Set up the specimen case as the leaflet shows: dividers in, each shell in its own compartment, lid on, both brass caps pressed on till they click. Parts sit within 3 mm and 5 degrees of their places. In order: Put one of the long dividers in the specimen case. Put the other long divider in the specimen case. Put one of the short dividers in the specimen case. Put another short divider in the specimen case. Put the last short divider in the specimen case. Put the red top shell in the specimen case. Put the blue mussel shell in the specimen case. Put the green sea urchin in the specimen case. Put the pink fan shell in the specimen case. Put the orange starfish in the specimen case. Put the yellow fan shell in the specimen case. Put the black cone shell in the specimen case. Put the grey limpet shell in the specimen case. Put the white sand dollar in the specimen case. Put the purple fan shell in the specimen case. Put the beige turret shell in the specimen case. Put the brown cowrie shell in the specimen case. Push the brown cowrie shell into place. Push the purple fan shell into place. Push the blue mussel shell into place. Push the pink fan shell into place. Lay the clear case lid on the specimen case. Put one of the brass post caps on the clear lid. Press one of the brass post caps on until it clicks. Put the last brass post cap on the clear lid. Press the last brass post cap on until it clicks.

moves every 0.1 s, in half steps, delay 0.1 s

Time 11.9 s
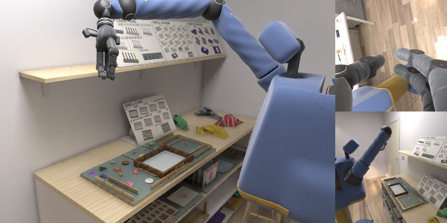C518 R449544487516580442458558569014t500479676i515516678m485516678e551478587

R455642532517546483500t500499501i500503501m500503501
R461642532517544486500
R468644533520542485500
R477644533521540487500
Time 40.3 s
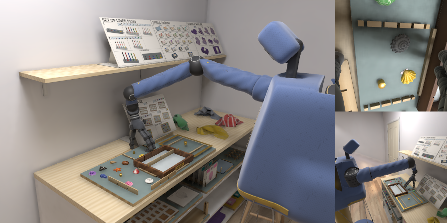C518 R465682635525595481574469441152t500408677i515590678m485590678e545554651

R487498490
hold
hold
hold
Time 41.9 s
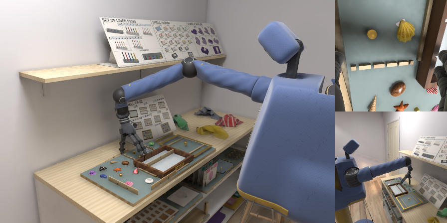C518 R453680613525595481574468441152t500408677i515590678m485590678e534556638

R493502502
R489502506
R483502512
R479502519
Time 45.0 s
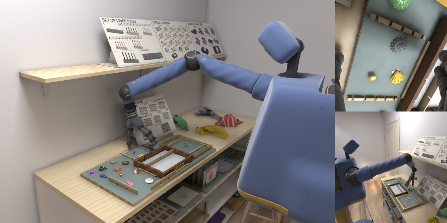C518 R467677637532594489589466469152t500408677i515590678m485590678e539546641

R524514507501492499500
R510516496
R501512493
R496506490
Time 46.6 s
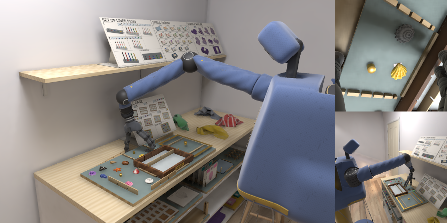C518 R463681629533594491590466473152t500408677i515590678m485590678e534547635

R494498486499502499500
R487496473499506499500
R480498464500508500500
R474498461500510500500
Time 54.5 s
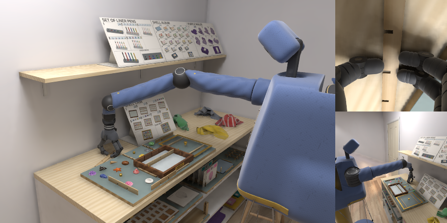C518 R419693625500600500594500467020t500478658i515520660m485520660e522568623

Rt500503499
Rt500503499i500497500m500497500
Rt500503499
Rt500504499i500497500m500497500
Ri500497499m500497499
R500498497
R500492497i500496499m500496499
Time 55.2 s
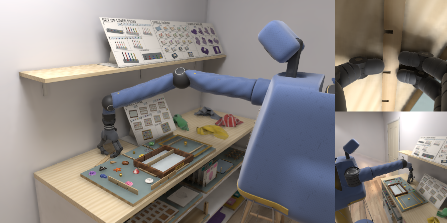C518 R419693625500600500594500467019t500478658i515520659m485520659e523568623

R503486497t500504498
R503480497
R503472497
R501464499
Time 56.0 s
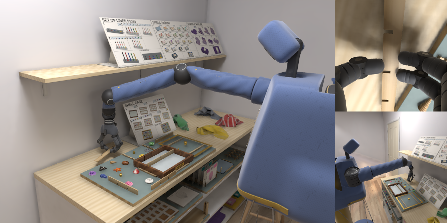C518 R418684624500600500594500467018t500478658i515519660m485519660e524563624

hold
hold
R503486497
R504474496
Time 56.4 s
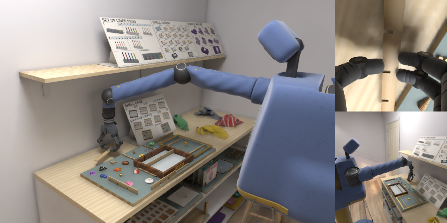C518 R418684625500600500594500467018t500478658i515519660m485519660e524562624

R510458496500504500500
R520450494500510500500
R538450492500522500500
R558460489500534500500
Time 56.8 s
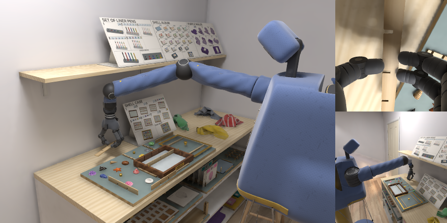C518 R421675624500600500592500462018t500478658i515519660m485519660e526557627

R572478486499542499500
R578492486499546499500
R579498484499546499500e546508559
R580498483497546497500e548504554
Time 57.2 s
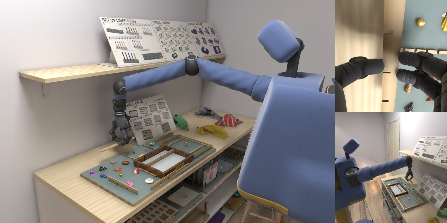C518 R436671622499600501576501435018t500478658i515519660m485519660e537553642

R579498482497546497500e548486546
R579498484499546499500e546482542
R579498484499548499500e545500543
R579498484497548497500e549512547
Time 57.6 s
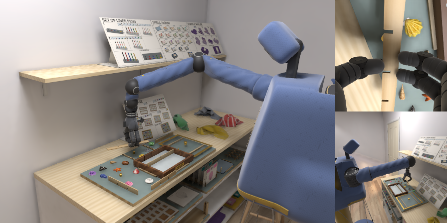C518 R454671619499600501549501413018t500478658i515519660m485519660e549549653

R579498484497546497500e545506540
R579500484499546499500e540488530
R579498484499546499500e543486530
R580498483497546497500e544504535
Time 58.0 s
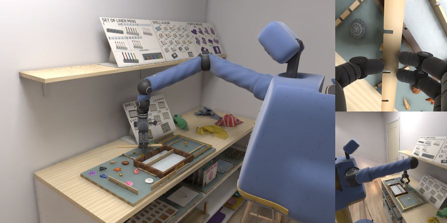C518 R470671616499600500516500401018t500478658i515519660m485519660e560548662

R579500484497546497500e547514537
R578500486499546499500
R579498484499546499500e546504530
R579496484499548499500e543480522
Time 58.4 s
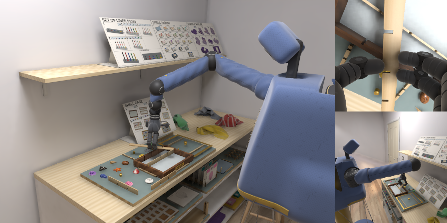C518 R488671613499600500481499402018t500478658i515519660m485519660e570549670

R579496484499548499500e543480519
R579498484499546499500e546498525
R579500484499546499500
R579496484499546499500
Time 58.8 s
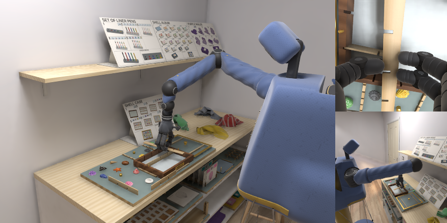C518 R505671610499600500448499415018t500478658i515519660m485519660e580546675

R579498484499546499500
R579498484499546499500e547510523
R579498484499546499500e546504519
R576500484499546499500
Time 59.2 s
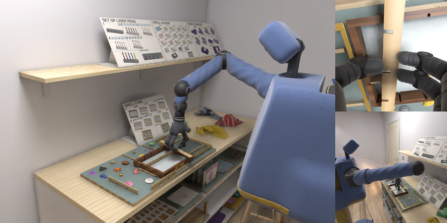C518 R522671608498600500422498438018t500478658i515519660m485519660e590548681

R568506485500540497500
R555512489500532497500
R531518494499518499500
R513518496499506499500
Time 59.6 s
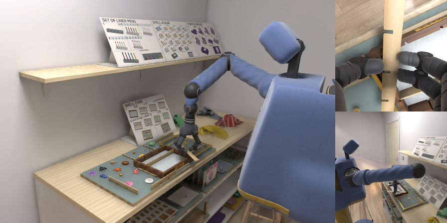C518 R535673605499600500408499461018t500478658i515519660m485519660e597550684

R501510496
hold
R500498497
hold
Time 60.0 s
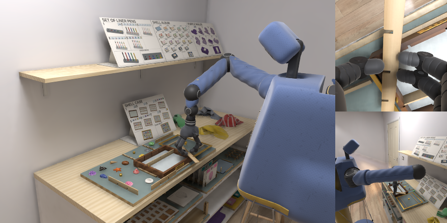C518 R535675605499600499407499462018t500478658i515519660m485519660e597552684

hold
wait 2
R499498499
hold
hold
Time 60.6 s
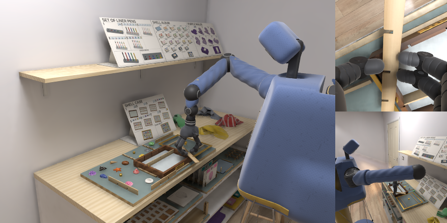C518 R535676605499600499407499462018t500478658i515519660m485519660e598552684

hold
R501504499501502499500
R501510501
R500512500501502499500
R500510500
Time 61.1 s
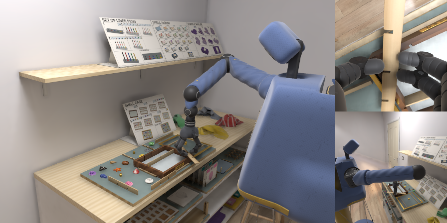C518 R535677606500600500407500463018t500478658i515519660m485519660e597553684

R501506499501500499500
R503504497
R501500496
hold
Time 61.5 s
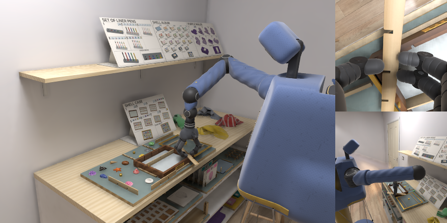C518 R536679606501600500407501463018t500478658i515519660m485519660e596555684

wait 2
Rt500503499i500498499m500498499
Rt500501500i500499500m500499500
R500498497t500498500i500502500m500502500
Rt500497500i500503500m500503500
Rt500496500i500505500m500505500
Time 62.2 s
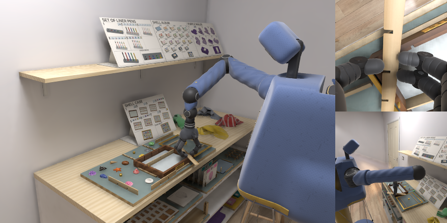C518 R535679606501600500407501463019t500478659i515519660m485519660e596555684

hold
hold
hold
hold
hold
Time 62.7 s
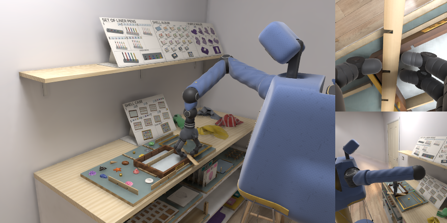C518 R535679606501600500407501463027t500474659i515524660m485524660e595555684

R500494497e506494503
R500482497e506482503
R500466497e506470503
R501454499e509462503
R503452497e510462504
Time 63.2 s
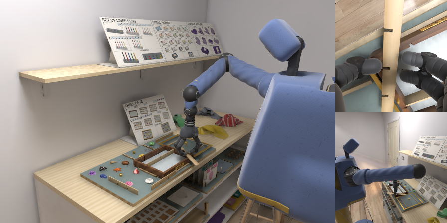C518 R535676606501600500407501463027t500474659i515524660m485524660e595551684

R501456496e507466504
R500458497e507466504
R500462497e507468504
R500466497e506472503
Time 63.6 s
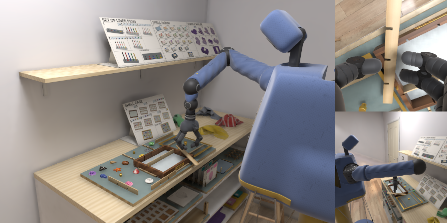C518 R535666606501600500407501463027t500474659i515524660m485524660e596542684

R500468497e504472504
R500460497e507466504
R500462497e507468504
R501466496e507472504
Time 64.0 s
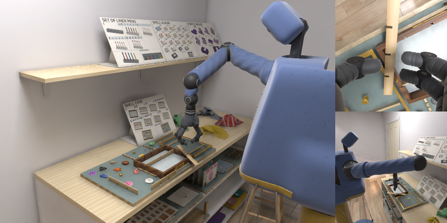C518 R535659606501600500407501463027t500474659i515524660m485524660e596534684

R501476496e504478504
R500488497e501490504
Re504498504
hold
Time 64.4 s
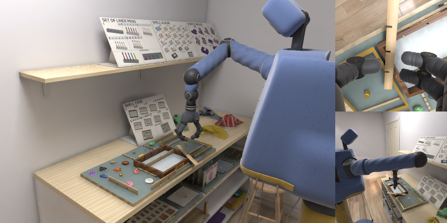C518 R535654606501600500407501463027t500474659i515524660m485524660e595529684

hold
hold
Rt500498502i500502502m500502502
Rt500488511i500513511m500513511
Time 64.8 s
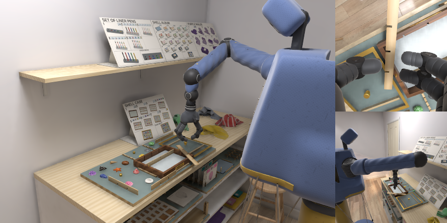C518 R535654606501600500407501463027t500474659i515524660m485524660e595529684

Rt500467519i500536519m500536519
Rt500446517i500554517m500554517
Rt500448508i500548508m500548508
hold
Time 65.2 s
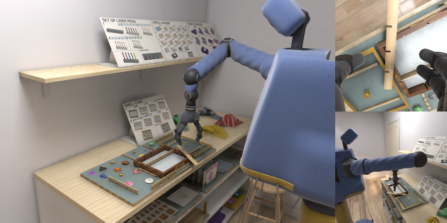C518 R535654606501600500407501463112t500433680i515567681m485567681e595529684

Rt500485497i500515497m500515497
hold
Rt500498499
Rt500506499i500494499m500494499
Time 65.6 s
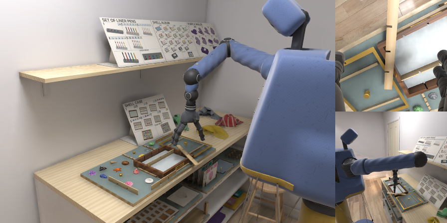C518 R535654606501600500407501463152t500409677i515589678m485589678e595529684

R503498497t500511500i500489500m500488500
R503498497499500501500t500511500i500489500m500489500
R503500497499500504500t500510500i500489500m500489500
R503502497499500504500t500507500i500489500m500489500
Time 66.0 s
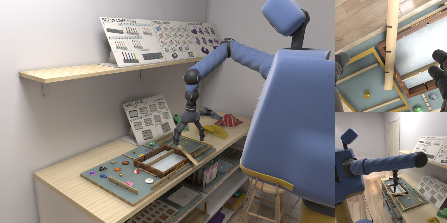C518 R535654606500600500407500463135t500420677i515578678m485578678e596529684

R504502496497500506500t500506499i500489499m500489499
R504502496497500509500t500506499i500489499m500489499
R507504496497500509500t500506499i500489500m500488500
R507506496497500509500t500508500i500487500m500487500
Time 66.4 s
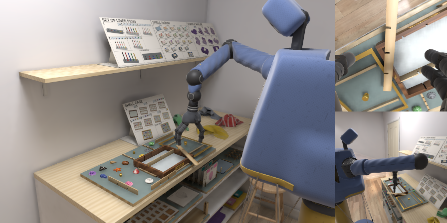C518 R536655606495600498407495463113t500428677i515564678m485564678e600531686

R507508496496500510500t500508500i500487500m500487500
R506510494496500513500t500509500i500488500m500488500
R508510494495500514500t500509500i500488500m500488500
R510510493495500514500t500509500i500488500m500488500
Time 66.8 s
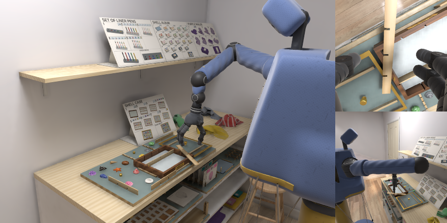C518 R537658605487599495408487463089t500438677i515550678m485549678e607535689

R511510494495500514500t500510500i500488500m500488500
R511512494493500516500t500510500i500488500m500488500
R511512494492500517500t500512500i500488500m500488500
R511512494493500519500t500512500i500488500m500488500
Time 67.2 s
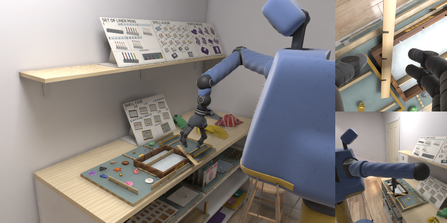C518 R539661604477597491410475464063t500450677i515536678m485535678e619542692

R510512496493500519500t500512500i500489500m500489500
R511514494493500519500t500512500i500495500m500495500
R513516493493500519500t500512500i500495500m500496500
R513516493493500519500t500512500
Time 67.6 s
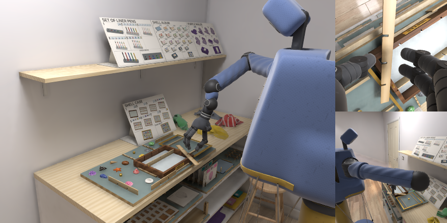C518 R541664604465592486414462466038t500464677i515525678m485524678e634550695

R511516494493500519500t500501500i500498500e596538501
R511514494492500520500t500505498i500494498m500494498e599532495
R511514494492500520500t500504500i500499500m500499500e602536492
R513516493490500519500t500509498i500496499m500496499
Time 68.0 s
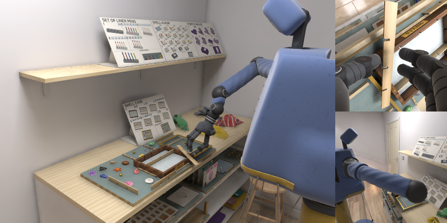C518 R543668603453586481420449468026t500472676i515521677m485521677e651557695

R513514493492500517500t500513497i500492498m500493498
R511514494493500519500t500499501i500502501m500502501
R510514493493500519500t500497502
R511514494495500517500
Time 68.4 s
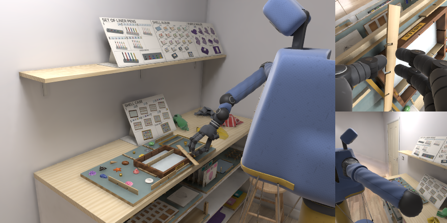C518 R545671602443579477427438471016t500480675i515518677m485518677e667564693

R510512496493500516500
R508512494493500516500
R507512496495500514500
R508510494496500513500
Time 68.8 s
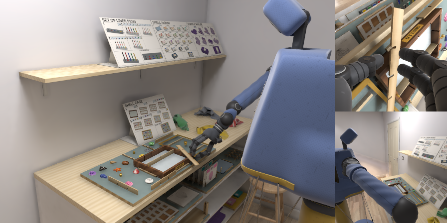C518 R547674601435571474434430474023t500476677i515522678m485522678e677569691

R507508496496500513500
R507508496495500511500
R507506496496500510500
R504504496499500507500
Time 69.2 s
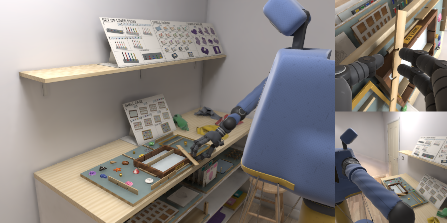C518 R548676600429565472439424477023t500476677i515522678m485522678e683571689

R503504497497500506500
R501502496499500504500
R501500496500500503500
R501498496500500503500
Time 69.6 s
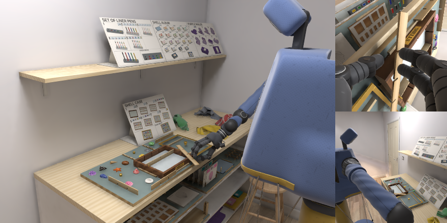C518 R548677600427562471442422477023t500476677i515522678m485522678e684572688

hold
hold
hold
R493502493
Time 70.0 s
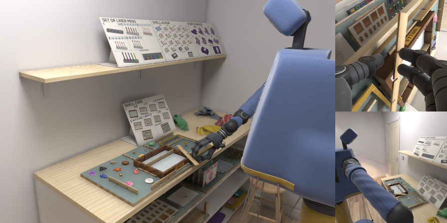C518 R548677600426561471443421477023t500476677i515522678m485522678e685573688

R486504489
R481502488500498500500
R481500488
R483498489
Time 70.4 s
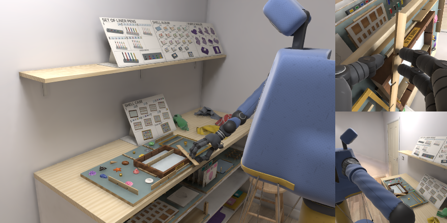C518 R545678598427561470443421477023t500476677i515522678m485522678e681574689

R486498489
hold
R499498496
hold
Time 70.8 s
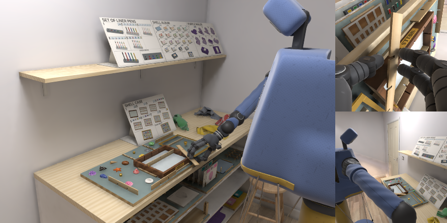C518 R543678597427561470443421477023t500476677i515522678m485522678e677576690

hold
Rt500504500i500496500m500496500
Rt500505500i500495500m500495500
Rt500505500i500495500m500495500
Rt500505500i500495500m500495500
Rt500505500i500495500m500495500
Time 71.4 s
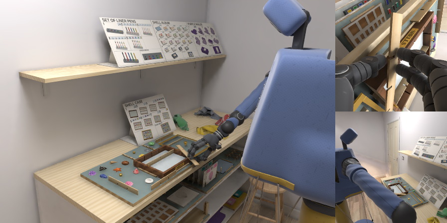C518 R543678597427561470443421477014t500481677i515518678m485518678e677576690

Rt500505500i500495500m500495500
Rt500505500i500494500m500494500
Rt500503499i500497499m500497499
Rt500507496i500494497m500494497
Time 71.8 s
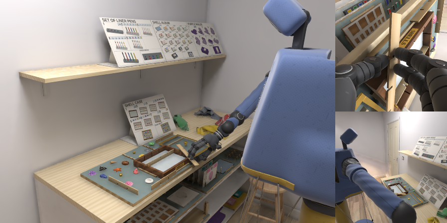C518 R543678597427561470443421477006t500485677i515514679m485514679e677576690

Rt500511494i500491495m500490495
Rt500511495
Rt500510496i500491497m500488495
R501500499
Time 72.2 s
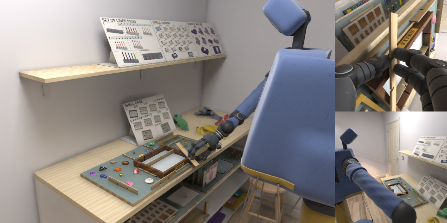C518 R543678597427561470444421477002t500489675i515512677m485515678e677576690

Rt500508497m500487495
hold
R501500499i500491496
R501494499
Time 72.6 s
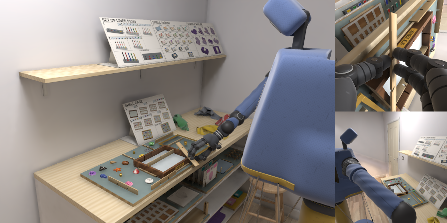C518 R543678597426561470444421477002t500489675i515512678m485514678e677576690

R501486499e504486501
R501476499
R500466497
R500464497
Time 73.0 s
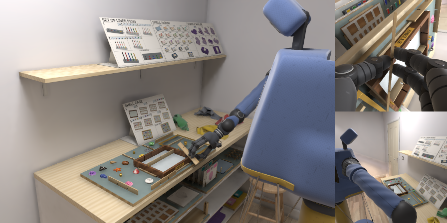C518 R543675597427561470443421477000t500489675i515511677m485511677e678574690

R500468497
R500480497
hold
R500496497
